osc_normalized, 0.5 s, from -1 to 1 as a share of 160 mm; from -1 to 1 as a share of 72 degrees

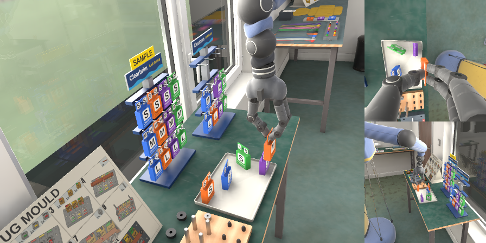R 600 -213 201, -12 0 -99, -99 -7 12, 0, tips 0 -10 176, 15 10 178, -15 11 178. Base. Camera 324 494 692, 57 -65 -50, -80 -59 -13

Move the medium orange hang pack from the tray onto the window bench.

[0.184, -0.647, -0.144, -0.003, -0.002, 0.031, 1.00, 0.000, 0.000, 0.000, 0.000, 0.000, 0.000, 0.000, 0.000, 0.000, 0.000, 0.000, 0.001]
